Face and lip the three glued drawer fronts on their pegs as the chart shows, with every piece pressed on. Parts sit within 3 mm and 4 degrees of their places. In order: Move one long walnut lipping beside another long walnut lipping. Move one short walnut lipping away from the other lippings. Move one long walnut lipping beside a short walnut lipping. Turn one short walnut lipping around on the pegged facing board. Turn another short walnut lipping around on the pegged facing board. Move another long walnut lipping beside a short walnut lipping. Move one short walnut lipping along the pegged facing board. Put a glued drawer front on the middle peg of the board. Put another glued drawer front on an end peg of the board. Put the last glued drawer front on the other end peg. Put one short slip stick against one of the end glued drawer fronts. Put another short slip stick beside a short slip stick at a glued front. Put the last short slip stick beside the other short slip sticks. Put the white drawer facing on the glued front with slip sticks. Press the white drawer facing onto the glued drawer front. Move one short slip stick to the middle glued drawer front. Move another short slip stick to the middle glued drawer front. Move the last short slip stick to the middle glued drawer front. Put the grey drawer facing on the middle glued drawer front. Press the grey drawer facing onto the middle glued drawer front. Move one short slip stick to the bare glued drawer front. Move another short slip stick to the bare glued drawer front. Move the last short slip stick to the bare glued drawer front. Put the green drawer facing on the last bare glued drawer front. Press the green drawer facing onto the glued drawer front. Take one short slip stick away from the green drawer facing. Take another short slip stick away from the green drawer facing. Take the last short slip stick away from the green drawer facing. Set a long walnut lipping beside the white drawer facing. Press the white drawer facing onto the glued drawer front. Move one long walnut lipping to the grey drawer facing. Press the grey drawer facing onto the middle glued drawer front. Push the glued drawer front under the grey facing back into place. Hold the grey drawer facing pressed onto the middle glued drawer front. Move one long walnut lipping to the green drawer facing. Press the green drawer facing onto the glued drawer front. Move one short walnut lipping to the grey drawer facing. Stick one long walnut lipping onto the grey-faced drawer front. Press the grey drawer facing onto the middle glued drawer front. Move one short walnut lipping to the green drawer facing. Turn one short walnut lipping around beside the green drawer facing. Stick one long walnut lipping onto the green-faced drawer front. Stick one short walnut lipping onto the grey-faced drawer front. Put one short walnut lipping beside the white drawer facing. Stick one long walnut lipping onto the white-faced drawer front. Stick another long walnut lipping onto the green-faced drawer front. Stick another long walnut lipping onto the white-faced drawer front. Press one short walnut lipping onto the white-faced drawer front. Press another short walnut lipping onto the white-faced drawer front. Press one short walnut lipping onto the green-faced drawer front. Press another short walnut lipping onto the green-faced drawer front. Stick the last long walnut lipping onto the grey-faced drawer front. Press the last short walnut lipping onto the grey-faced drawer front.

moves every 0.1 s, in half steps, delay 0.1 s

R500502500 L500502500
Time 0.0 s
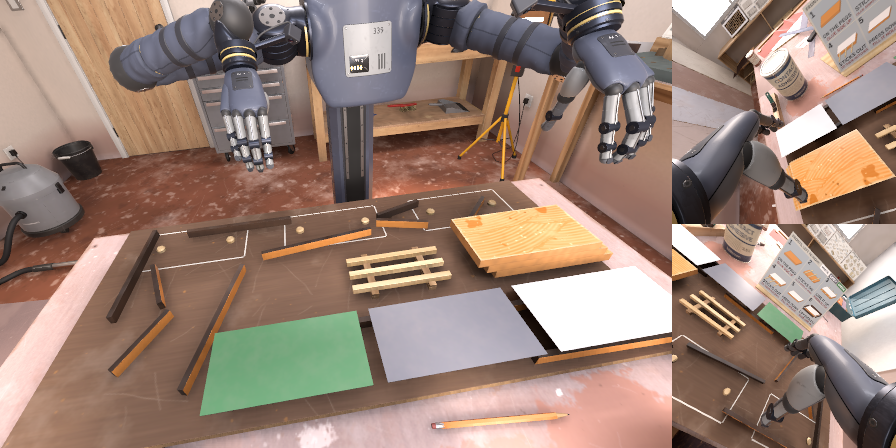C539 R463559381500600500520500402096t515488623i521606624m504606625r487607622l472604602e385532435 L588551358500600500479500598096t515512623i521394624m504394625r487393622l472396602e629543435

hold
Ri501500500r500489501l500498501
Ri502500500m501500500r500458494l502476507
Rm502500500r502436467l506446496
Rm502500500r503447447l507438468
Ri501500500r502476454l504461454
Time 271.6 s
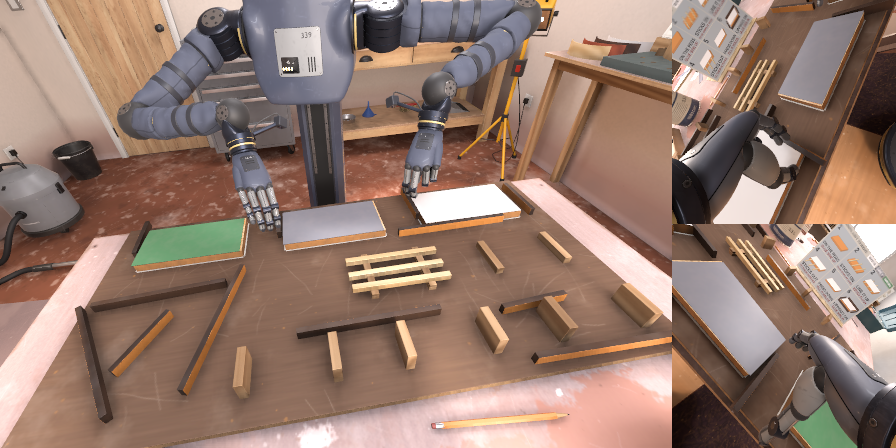C539 R452603394496600497544499410096t514473614i521621614m504622616r488622611l472617592e367564444 L543603411505599509543490590039t515480624i523426626m506426625r490460566l479461559e612527476

L526508507468504516500
L519508506473502513500
L511506504478502513500
L506506504480500510500
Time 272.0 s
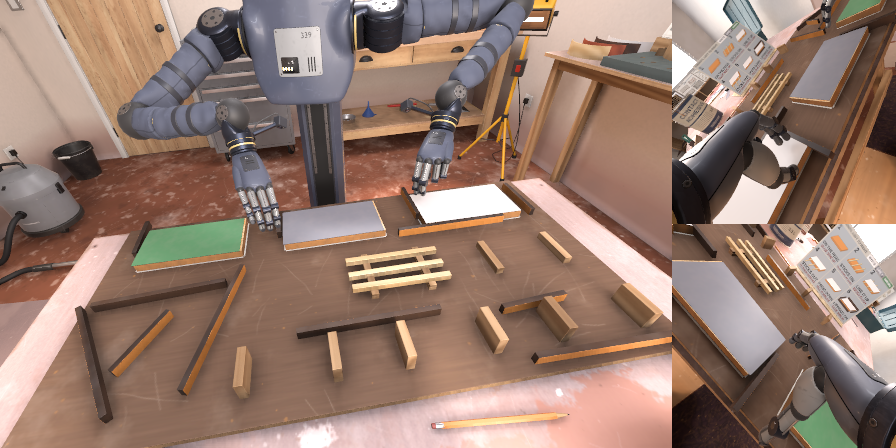C539 R452603394496600497543499410096t514473614i521621614m504622616r488622611l472617592e367564444 L548604412493599486544516588039t515480624i523426626m506426625r490460566l479461559e612522489

L504506503482500509500
L503510501484500508500
L501518502487500506500
L497518499493500504500
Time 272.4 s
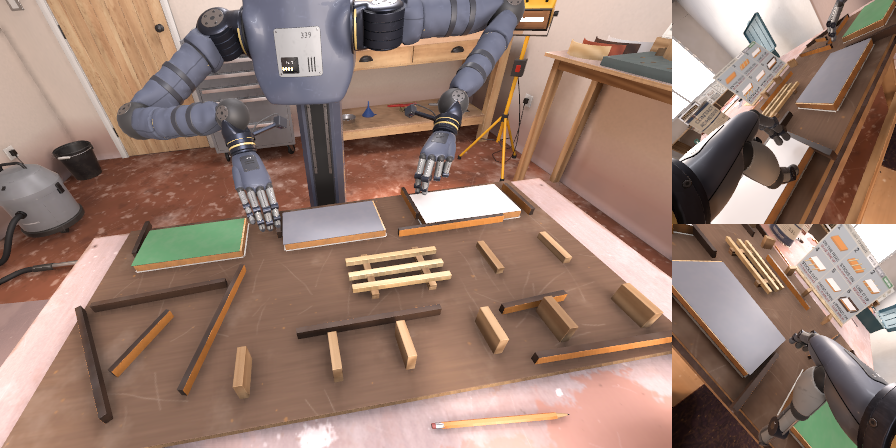C539 R452603394496600497543499410096t514473614i521621614m504622616r488622611l472617592e367564444 L549604412486595473543531585039t515480624i523426626m506426625r490460566l479461559e611526498

L500516496
L501512493
L501506493
L501504493
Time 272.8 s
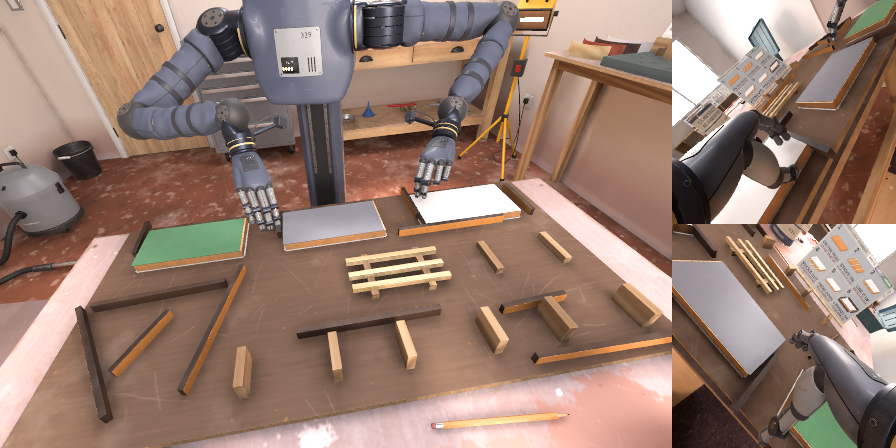C539 R452603394496600497543499410096t514473614i521621614m504622616r488622611l472617592e367564444 L549607411485594470542534584039t515480624i523426626m506426625r490460566l479461559e611531499

L501504493
hold
Lt499498500
L500500504
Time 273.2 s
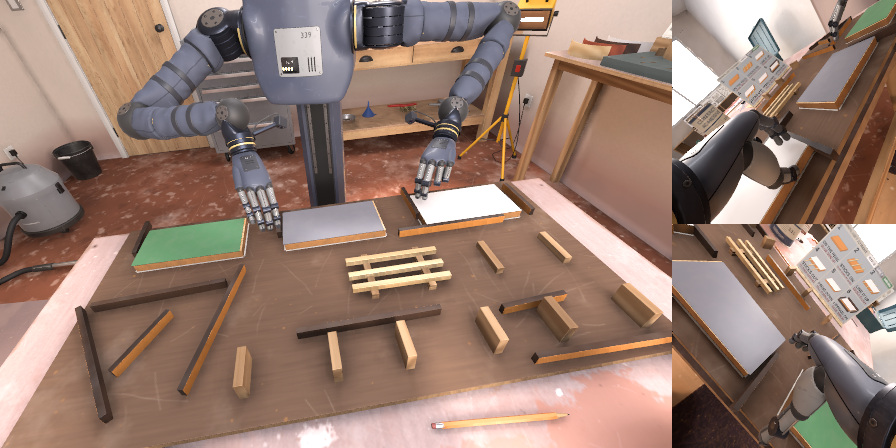C539 R452603394496600497543499410096t514473614i521621614m504622616r488622611l472617592e367564444 L549607410485594470542534584041t516482625i523426626m506426625r490460566l479461559e611531498

L501496511
L500486509504500498500
L499476503509500496500
L496484497518500491500
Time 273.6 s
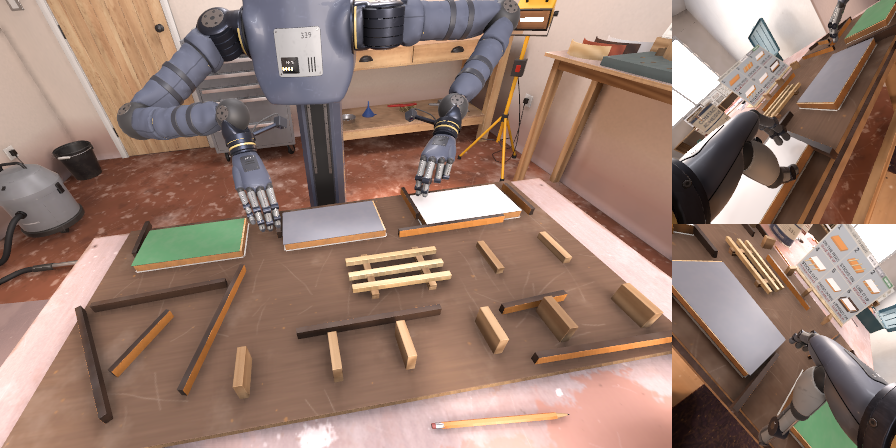C539 R452603394496600497543499410096t514473614i521621614m504622616r488622611l472617592e367564444 L549604412486595471543532585038t515480625i523426626m506426625r490460566l479461559e611525497

L497498495522502489500
L510504488518510491500t500501500
L525500483511516495500
L527496482505516497500e498464481
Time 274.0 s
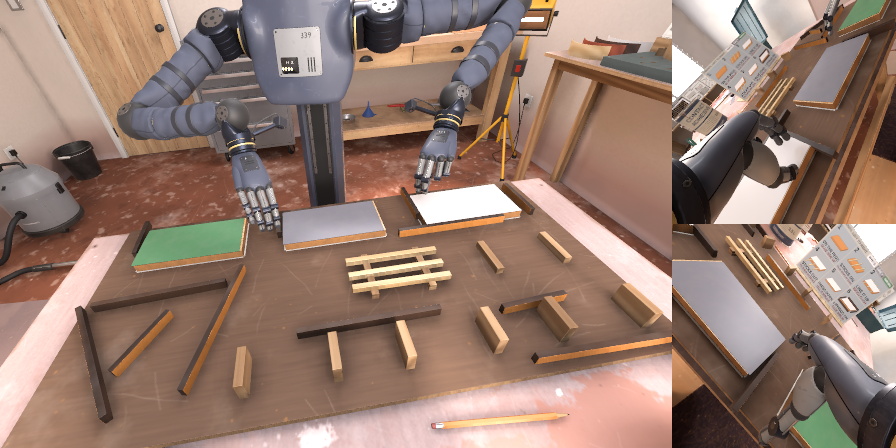C539 R452603394496600497543499410096t514473614i521621614m504622616r488622611l472617592e367564444 L551603411491598485548517586039t515480625i523426626m506426625r490460566l479461559e612516488

L518498487502512499500e497474486
L512500492500510500500e497480488
L510502493500508500500
L516500492
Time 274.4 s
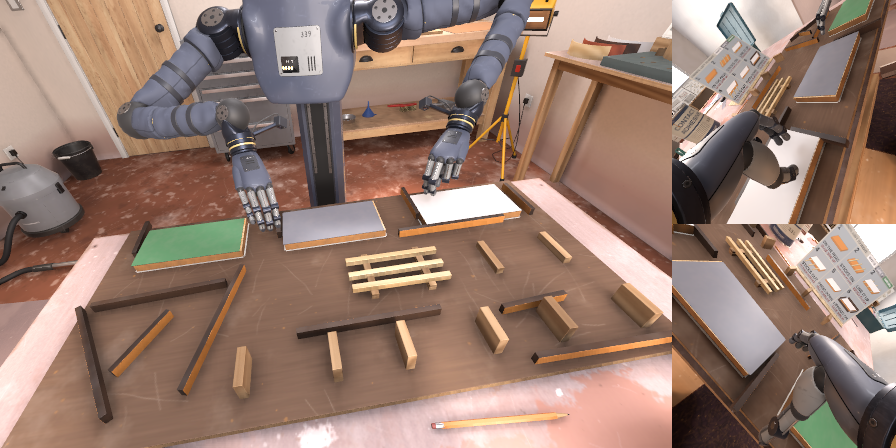C539 R452603394496600497544499410096t514473614i521621614m504622616r488622611l472617592e367564444 L554602408491599487556516582039t515481625i523426626m506426625r490460566l479461559e611513486

L524498495499500498500e489450478
L520498495499502498500
L505502493500508500500
L497504490501510502500
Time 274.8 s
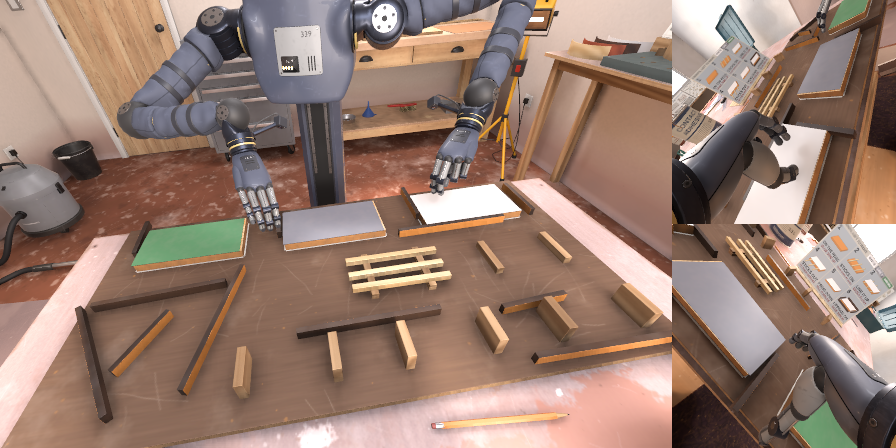C539 R452603394496600497543499410096t514473614i521621614m504622616r488622611l472617592e367564444 L558601407491599487558516580039t515481625i523426626m506426625r490460566l479461559e609504480

L503504492500508500500e475452450
L510502493500506500500e477460462
L508500494500506500500e478464464
L522500485500514500500e467458445
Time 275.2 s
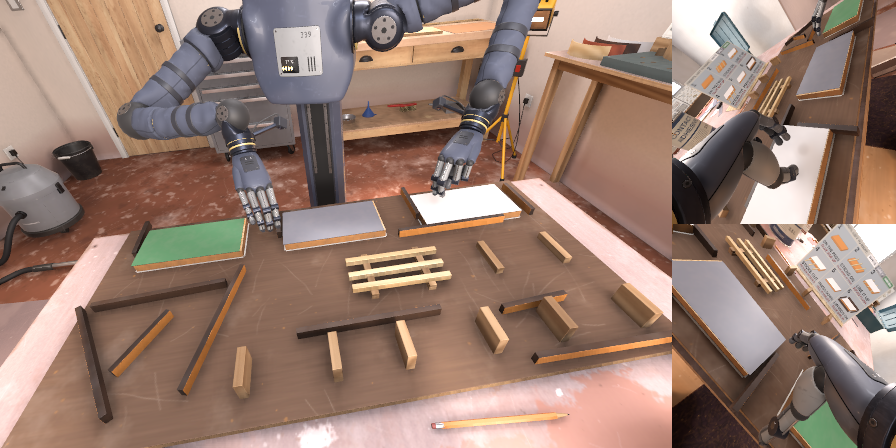C539 R452603394496600497543499410096t514473614i521621614m504622616r488622611l472617592e367564444 L559601405490599488562516577039t515481625i523426626m506426625r490460566l479461559e605496470

L544502472500526500500e453456423
L566506470501522502500e460470431
L585506483501502502500
L598508497500482500500
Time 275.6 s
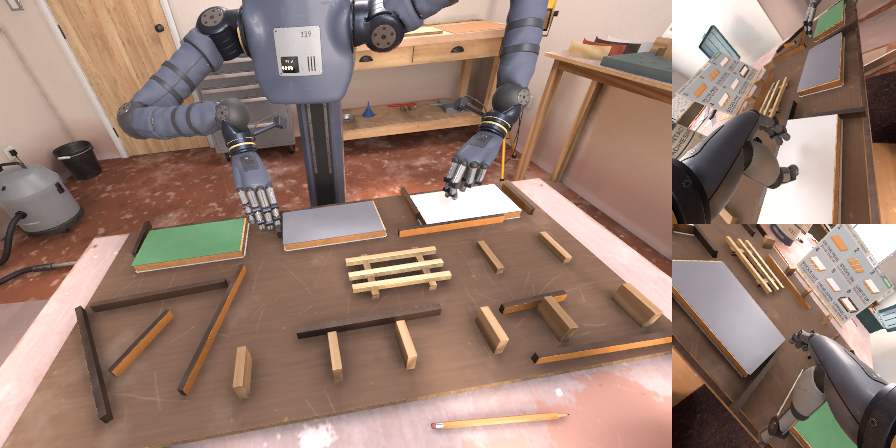C539 R452603394496600497543499410096t514473614i521621614m504622616r488622611l472617592e367564444 L568601400488599489572516567039t515481625i523426626m506426625r490460566l479461559e597489456

L598510505500468500500
L593512508500464500500
L588516508499464498500
L572516507496470502500e514512524
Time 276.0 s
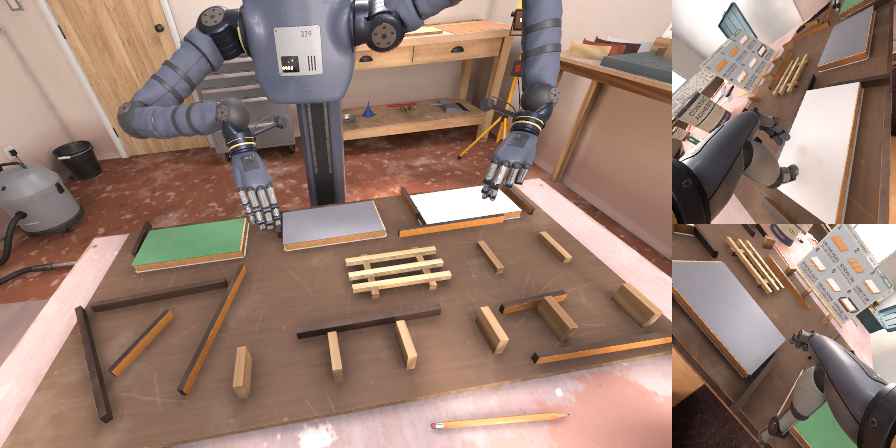C539 R452603394496600497544499410096t514473614i521621614m504622616r488622611l472617592e367564445 L591603401491599487555516582039t515481625i523426626m506426625r490460566l479461559e601492461

L547512506491482504500
L524506504486492507500
L508504503482496509500
L501508502483498506500
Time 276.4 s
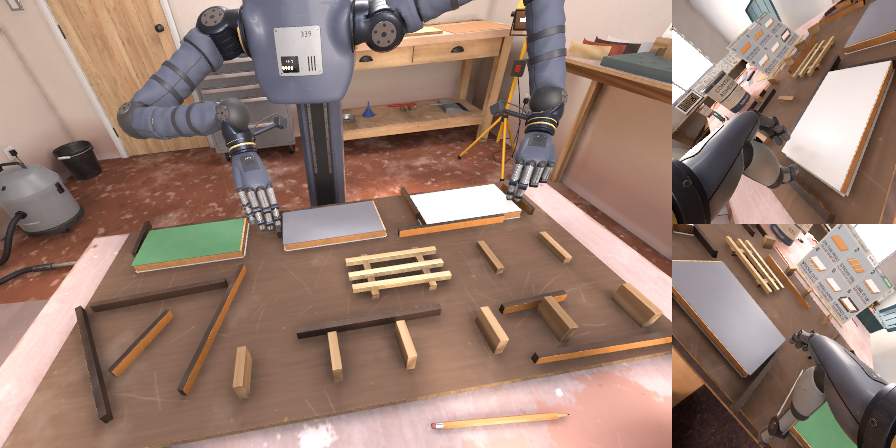C539 R452603394496600497543499410096t514473614i521621614m504622616r488622611l472617592e367564445 L600604402489597480544523587039t515481625i523426626m506426625r490460566l479461559e604495465

L501516502487500504500
L498518501491500504500
L496516500
L495510498
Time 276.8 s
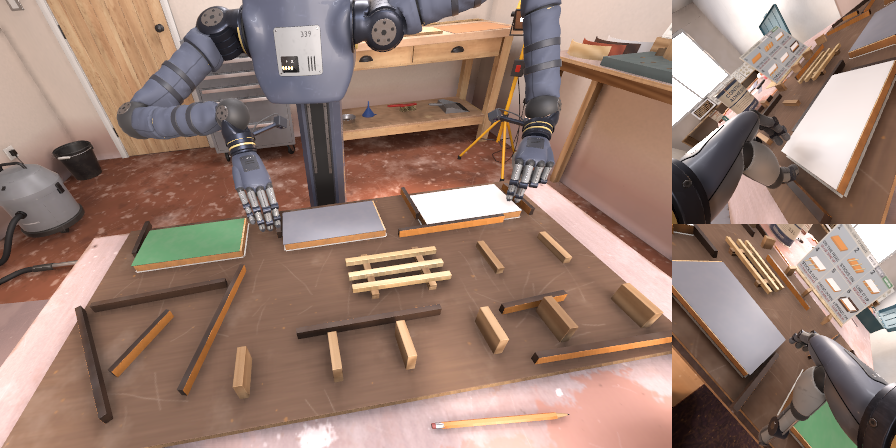C539 R452603394496600497543499410096t514473614i521621614m504622616r488622611l472617592e367564445 L599607402485594469542534584039t515481625i523426626m506426625r490460566l479461559e607502469

L493504499
L493502499
L493502499
hold
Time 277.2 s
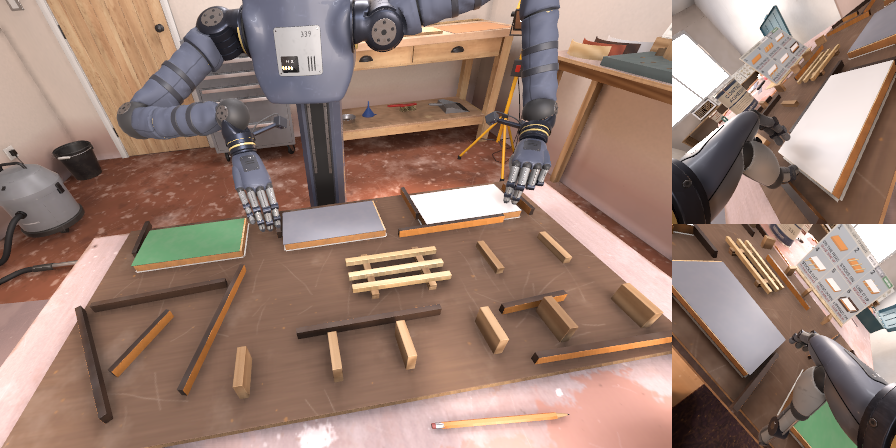C539 R452603394496600497543499410096t514473614i521621614m504622616r488622611l472617592e367564444 L598607402485594469542534584039t515481625i523426626m506426625r490460566l479461559e607502469

Lt501499500
hold
Lt502498500
hold
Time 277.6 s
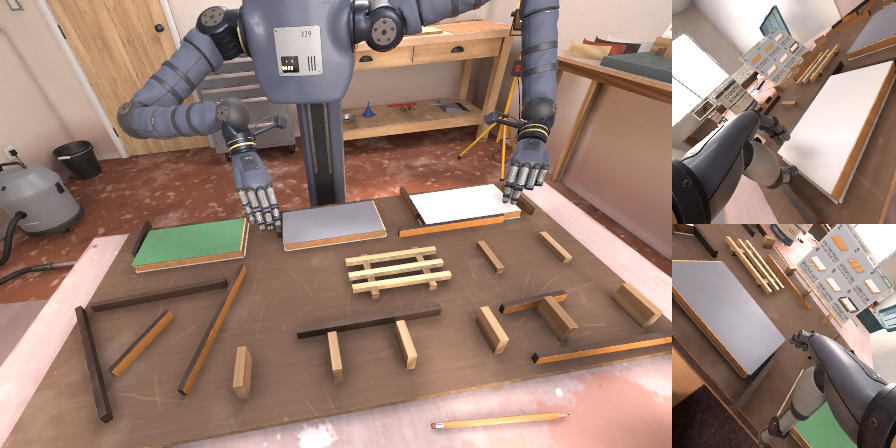C539 R452603394496600497544499410096t514473614i521621614m504622616r488622611l472617592e367564444 L598607401485594469542534584040t514481625i523426626m506426625r490460566l479461559e607502469

hold
L504500500t503498500
L512494501
L509484500504500498500
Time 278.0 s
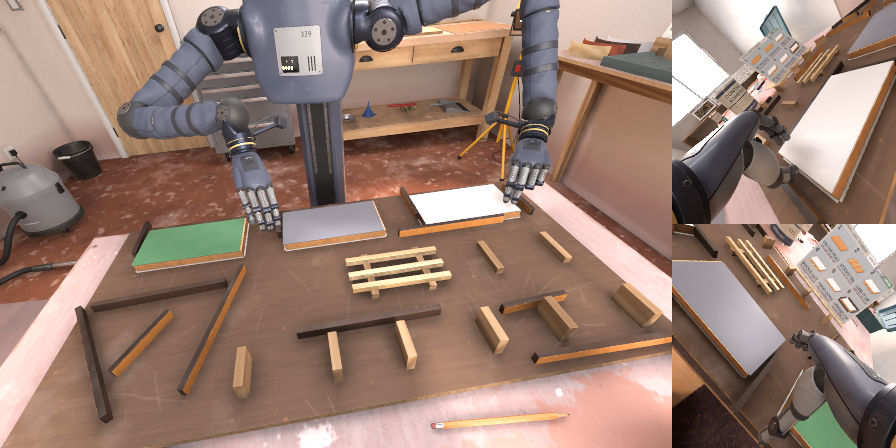C539 R452603394496600497544499410096t514473614i521621614m504622616r488622611l472617592e367564444 L599607402485594469542534584039t516480625i523426626m506426625r490460566l479461559e607502469

L504476498509500496500t499500500
L498482496516500492500
L497494495522500489500
L487498491523494489500t499501500
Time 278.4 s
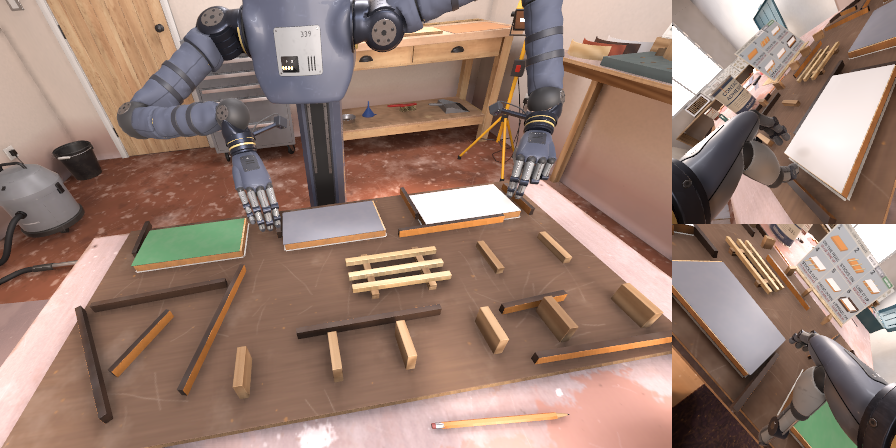C539 R452603394496600497543499410096t514473614i521621614m504622616r488622611l472617592e367564444 L599603401489597478544525586038t516479625i523426626m506426625r490460566l479461559e604496467

L472496485523488489500
L456494479524482490500
L446494475524476490500
L442494473524474490500
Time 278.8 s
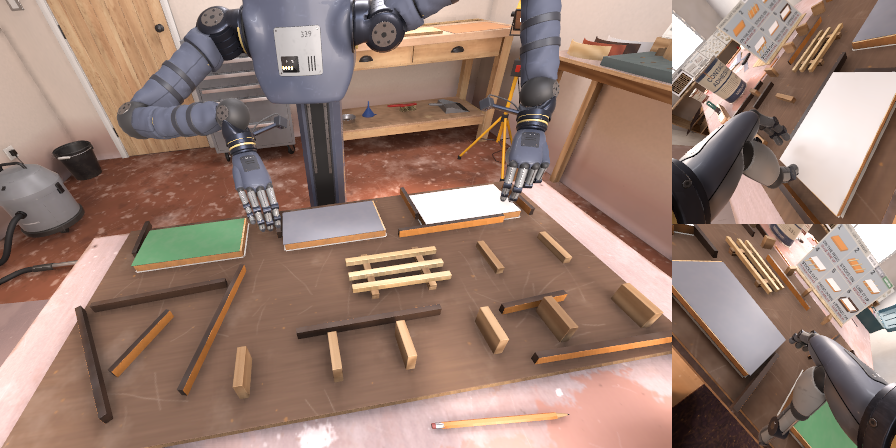C539 R452603394496600497543499410096t514473614i521621614m504622616r488622611l472617592e367564444 L593602398498600495535505593039t515480625i523426626m506426625r490460566l479461559e599488462

L442496473525474492500
L442500473524474495500
L442502473524474495500e461484443
L442504473525474497500e459488440
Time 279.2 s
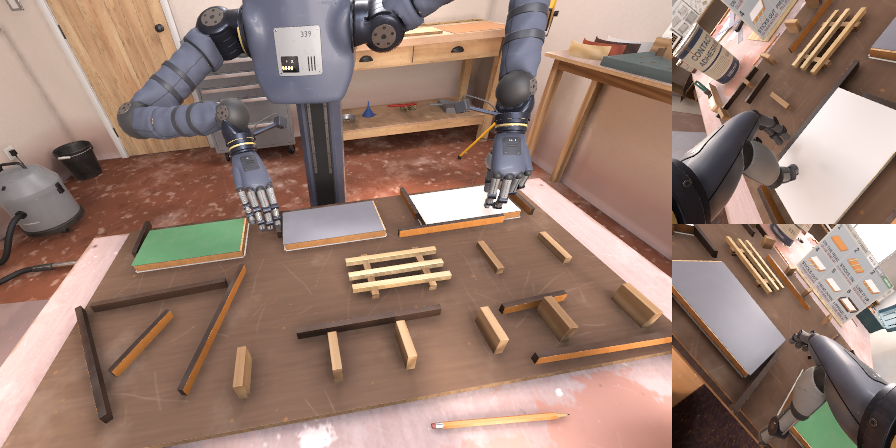C539 R452603394496600497543499410096t514473614i521621614m504622616r488622611l472617592e367564444 L580601393502599514516486598039t515480625i523426626m506426625r490460566l479461559e596486456

L442508473526476498500e463498442
L444510472524476499500e464504444
L447512473522476500500
L454514478521478501500e483522460
